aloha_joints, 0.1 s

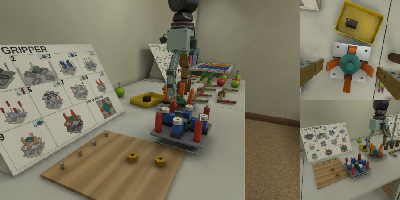R joints 44 55 87 0 39 -19, 659 -615 85, -1 1 -100, -42 -91 0, 158. Torso joints 158. Base. Camera 758 120 278, 3 -95 -31, -100 -3 2
[0.774, 0.955, 1.519, 0.000, 0.675, -0.340, 0.90, 0.158, 0.000, 0.000, 0.000]

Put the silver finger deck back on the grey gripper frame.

[0.774, 1.000, 1.525, 0.000, 0.618, -0.340, 0.90, 0.158, 0.000, 0.000, 0.000]
